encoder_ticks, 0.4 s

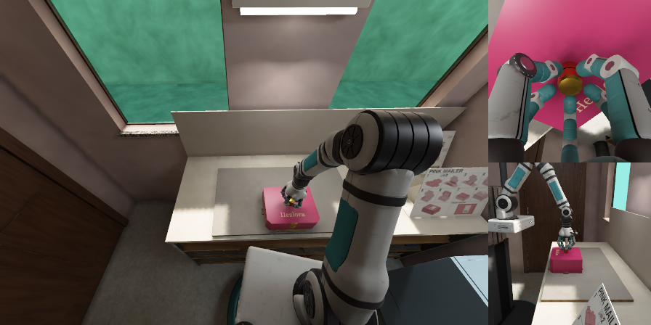R joints -6 27 127 -1 27 -171, 468 39 146, 0 -1 -100, -100 5 0, 37, tips 0 -27 146, 25 -8 147, 16 21 146, -15 22 147, -25 -8 146. Torso joints 738. Base. Camera 19 202 921, 64 13 -76, 20 -98 0
1985,2352,3490,2041,2351,105,37,0,-27,146,25,-8,147,16,21,146,-15,22,147,-25,-8,146,738,0,0,2048

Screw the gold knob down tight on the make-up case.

1988,2352,3491,2050,2349,161,28,0,-23,146,21,-7,147,14,18,146,-13,17,147,-21,-7,146,738,0,0,2048
